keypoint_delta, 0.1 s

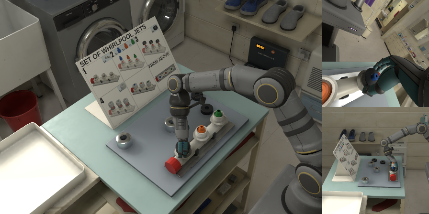R 20 906 723, -1 100 0, -6 0 -100, 56, tips 13 5 105, 17 74 106, 3 74 106. Base. Camera 1849, -4 70 71, 100 6 0

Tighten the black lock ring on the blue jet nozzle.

R499502502462500487545500516t500500500i500500500m500499500
